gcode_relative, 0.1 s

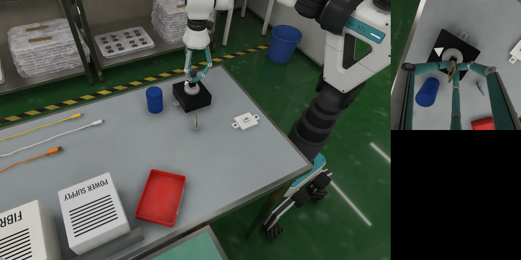R 453 -313 111, 0 0 -100, 15 99 0, 6, tips 0 -19 198, 4 2 199, -4 3 199. Base. Camera 900 269 729, -40 -49 -78, -81 58 5

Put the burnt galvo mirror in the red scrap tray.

G91 G1 X8.5 Y8.3 Z10.1 A0.0 B0.0 C1.0 S16.9
